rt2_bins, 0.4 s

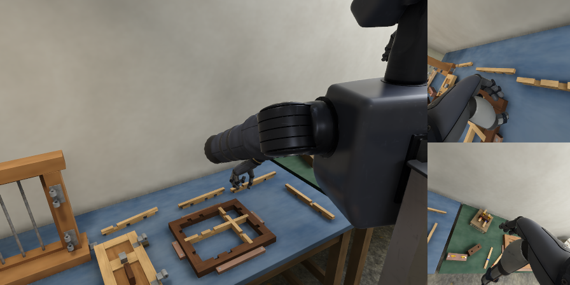R 461 -312 1485, 0 0 -100, 100 0 0, 96, tips 15 -12 123, 21 106 124, 4 106 125, -13 107 122, -28 104 102. L 569 195 971, -9 -2 -100, -33 -94 5, 31, tips 15 -24 125, 24 -70 125, 6 -70 125, -10 -40 66, -21 -39 60. Base. Camera -445 432 1653, 90 -10 -41, -13 -99 -4

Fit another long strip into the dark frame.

0 128 128 128 128 128 128 0 128 128 128 128 128 128 128 128 128 128 128 128 128 128 128 162 106 127 126 121 73 172 128 128 128 128 128 128 128 128 128 128 128 128 128 128 128 128 128 128
